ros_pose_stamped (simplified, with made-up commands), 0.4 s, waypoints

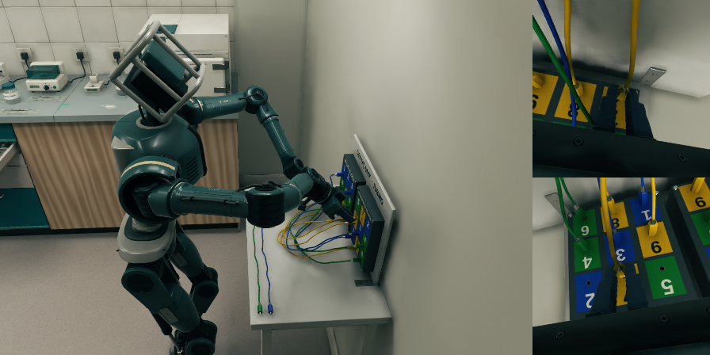R 612 -109 188, 70 0 -71, 0 100 0, 12. L 611 148 63, 70 0 -71, 0 100 0, 12. Base. Camera 272 -1084 1016, 6 82 -56, 100 -7 1
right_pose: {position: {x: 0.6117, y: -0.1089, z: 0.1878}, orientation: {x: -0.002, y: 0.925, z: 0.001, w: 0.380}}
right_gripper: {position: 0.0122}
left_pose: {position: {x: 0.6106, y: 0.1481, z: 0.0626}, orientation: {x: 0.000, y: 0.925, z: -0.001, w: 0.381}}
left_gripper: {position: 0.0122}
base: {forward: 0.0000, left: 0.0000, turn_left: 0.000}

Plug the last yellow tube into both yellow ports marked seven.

right_pose: {position: {x: 0.6138, y: -0.1094, z: 0.1857}, orientation: {x: -0.001, y: 0.925, z: 0.000, w: 0.380}}
right_gripper: {position: 0.0003}
left_pose: {position: {x: 0.6127, y: 0.1477, z: 0.0615}, orientation: {x: -0.001, y: 0.925, z: -0.001, w: 0.380}}
left_gripper: {position: 0.0002}
base: {forward: -0.0001, left: 0.0000, turn_left: 0.000}
